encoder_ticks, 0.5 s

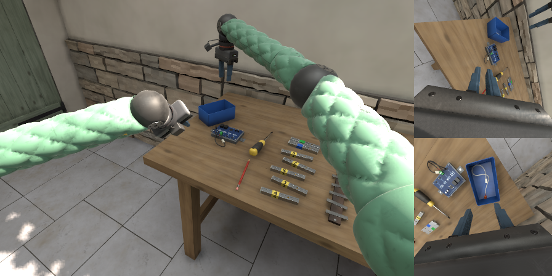R joints 90 30 -72 37 76 -100 -94, 1066 -460 219, 1 0 -100, 98 19 1, 50. L joints 81 23 -81 114 -135 65 -78, 752 -178 197, 58 -50 -64, -9 -82 57, 13. Torso joints 519. Camera 148 -33 576, 77 -29 -57, -35 -94 0
3069,2385,1228,2474,2908,915,976,50,2966,2314,1126,3340,509,2789,1157,13,519

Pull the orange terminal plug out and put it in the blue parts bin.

3072,2383,1229,2471,2908,912,975,50,2966,2314,1126,3340,509,2789,1157,13,519
